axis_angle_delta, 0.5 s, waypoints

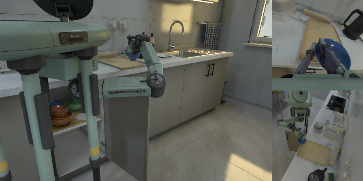R 757 27 949, 54 73 -42, 84 -46 28, 9. Base. Camera -461 -595 1150, 86 38 -34, 41 -91 2

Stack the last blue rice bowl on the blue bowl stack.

position: -13.1 -12.1 -0.5; rotation: 0.01 0.00 1.00 7.1; gripper: 0.0
base: 0.0 0.0 0.0
